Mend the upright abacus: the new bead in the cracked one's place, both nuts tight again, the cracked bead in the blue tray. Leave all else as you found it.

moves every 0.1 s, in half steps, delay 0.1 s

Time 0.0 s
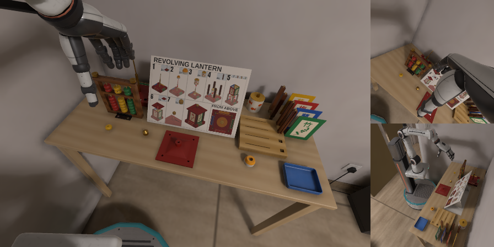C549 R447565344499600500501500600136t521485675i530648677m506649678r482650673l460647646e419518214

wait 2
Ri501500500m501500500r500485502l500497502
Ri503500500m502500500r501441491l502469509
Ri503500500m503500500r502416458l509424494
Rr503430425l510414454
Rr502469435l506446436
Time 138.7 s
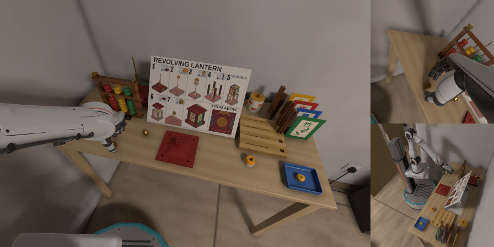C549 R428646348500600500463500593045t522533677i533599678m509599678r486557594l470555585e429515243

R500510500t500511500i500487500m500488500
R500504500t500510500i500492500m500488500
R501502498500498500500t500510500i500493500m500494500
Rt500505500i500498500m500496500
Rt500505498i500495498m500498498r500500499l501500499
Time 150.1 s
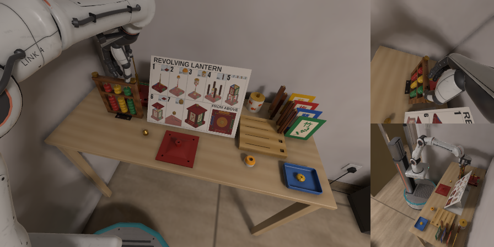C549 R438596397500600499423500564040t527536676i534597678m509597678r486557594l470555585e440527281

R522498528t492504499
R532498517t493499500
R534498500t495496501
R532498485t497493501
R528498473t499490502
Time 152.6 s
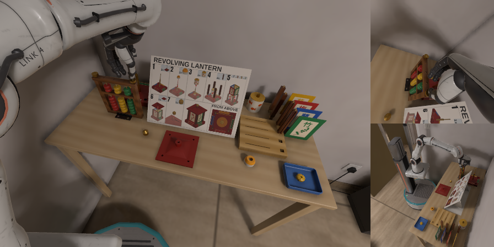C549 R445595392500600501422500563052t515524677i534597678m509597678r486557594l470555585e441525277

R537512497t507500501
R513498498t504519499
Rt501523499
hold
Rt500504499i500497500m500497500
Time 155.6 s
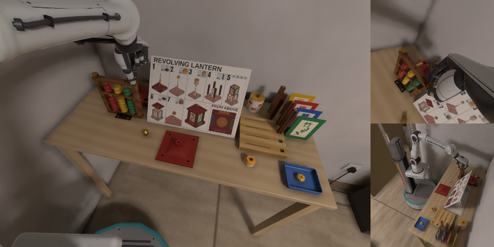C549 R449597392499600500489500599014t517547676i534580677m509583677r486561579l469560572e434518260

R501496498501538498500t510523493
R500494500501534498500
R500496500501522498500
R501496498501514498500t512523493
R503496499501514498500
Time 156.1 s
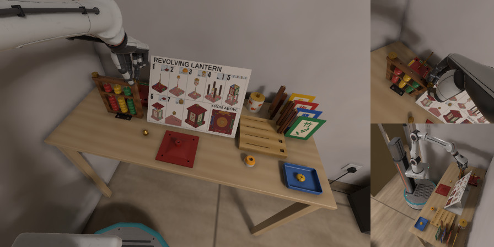C549 R449597392500600500512500599014t516547676i534580677m508584678r486561579l469560572e432517258

R501498498500496500500
R501498498
Rt513523492i498491496
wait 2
Rt506512497i499495498m500494497
R500498500500500500500t499500500i499500500m500499500
Rt500499500i500501500m500501500
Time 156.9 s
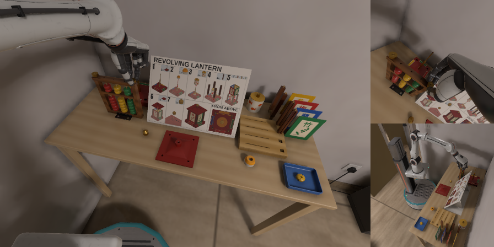C549 R449597392500600500511500599014t518546676i534580677m508584678r486561579l469560572e432517258

R501498498500502500500t501499500i500502500m500502500
Rt501499500i500502500m500502500
R501494498t501498500i500503500m500503500
R501482498t502491500i500513500m500509500r500498505l501498505
R501468498t503486500i499519500m500514500l500498504
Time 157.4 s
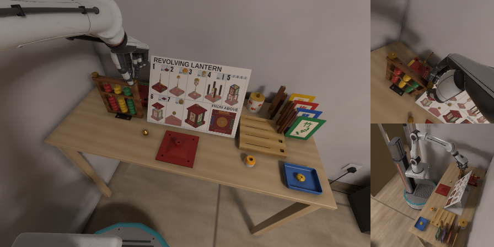C549 R449596392500600500511500599022t517543676i534584677m508587678r486561579l469560572e432517258

R501462498t503483500i500520500m500517500r500496506l501497508
R499462496t502489501i500513501m501513500r500498507l500499505
R497468482t501495501r500499506l500500505
R497466470r500500506l500500502
R497458453t501501500r500500503l501500502
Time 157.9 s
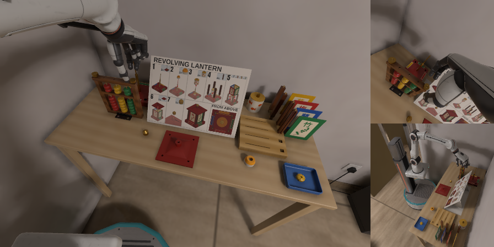C549 R448587390500600500511500599061t521525677i534607678m509607678r486557590l469557581e431516254

R494448441r500500503l501500502
R493444439498502499500l501500502
R492448442l500499501
R493456449l500499501
R496464461497500501500
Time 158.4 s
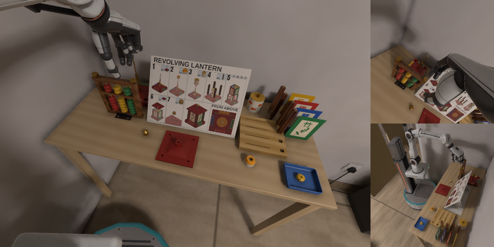C549 R447574376500600501512499599060t521526677i534607678m509607678r486557594l469556584e428514239

R497474472
R498484480l501500501
R499492489
hold
hold
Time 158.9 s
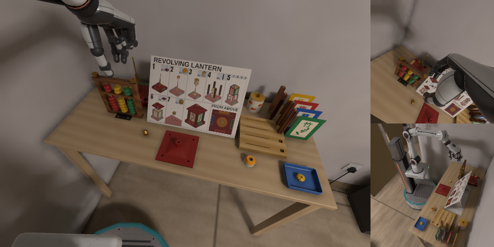C549 R446569370500600500512500599060t521526677i534607678m509607678r486557594l470556585e427514235

hold
hold
hold
hold
hold
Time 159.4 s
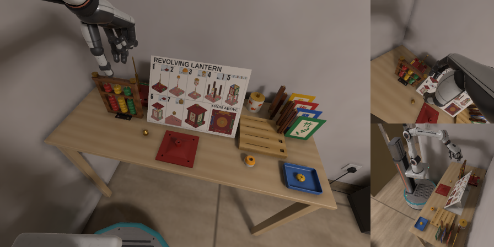C549 R446569370500600500512500599060t521526677i534607678m509607678r486557594l470556585e427514235

hold
hold
hold
hold
hold
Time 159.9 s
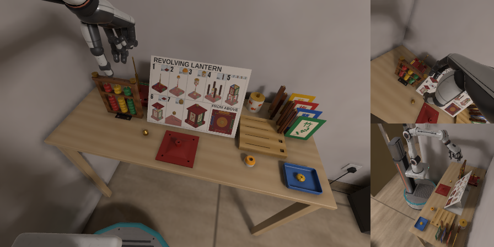C549 R446569370500600500512500599060t521526677i534607678m509607678r486557594l470556585e427514235

done
